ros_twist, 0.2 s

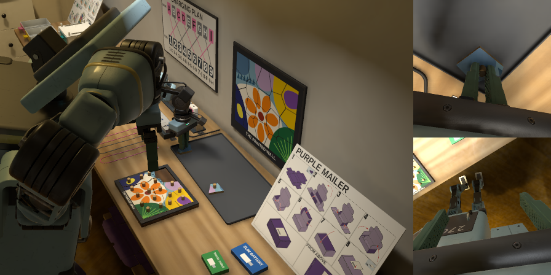R 256 -201 1294, 0 0 -100, 0 -100 0, 110. L 445 483 829, 0 0 -100, -81 -59 0, 11. Base. Camera 188 -1056 1873, 19 82 -54, 97 -22 0

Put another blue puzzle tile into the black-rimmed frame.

right_twist: {linear: {x: 0.000, y: 0.000, z: 0.000}, angular: {x: 0.00, y: 0.00, z: 0.00}}
right_gripper: {position: 0.110}
left_twist: {linear: {x: 0.000, y: -0.001, z: 0.011}, angular: {x: 0.00, y: 0.00, z: 0.00}}
left_gripper: {position: 0.007}
cmd_vel: {linear: {x: 0.000, y: 0.000}, angular: {z: 0.00}}
